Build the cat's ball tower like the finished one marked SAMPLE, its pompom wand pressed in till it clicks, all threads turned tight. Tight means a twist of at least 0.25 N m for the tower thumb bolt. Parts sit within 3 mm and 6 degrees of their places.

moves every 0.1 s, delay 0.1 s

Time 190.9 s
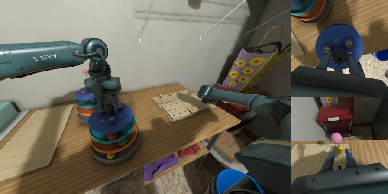C532 R615601394561564547560500420034e608547301 L459561327500600500600500497050e408511273

R500500500 L500500500500445500500
L500500500500445500500
L500500500500445500500
L500500500500445500500
L500500500500445500500
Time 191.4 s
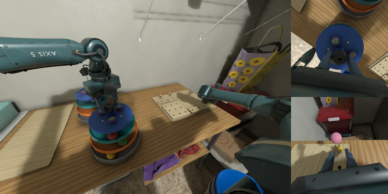C532 R615601394561564547560500420034e608547301 L459561327500600500558500582050e409506271

L500500500500445499500e507487495
L500500500499445499500
L500499500499449500500
L500499501500467500500
L499500500500487500500
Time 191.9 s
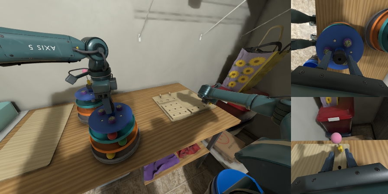C532 R615601394561564547560500420034e608547301 L459561327500600500468500595050e412500269

L500500500500498500500
L500500500
L500500500500500500494
hold
hold
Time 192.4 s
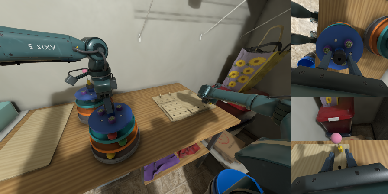C532 R615601394561564547560500420034e608547301 L459561327500600500463500593044e413499269

L500500500500501500494
hold
L500500500500500500494
hold
hold
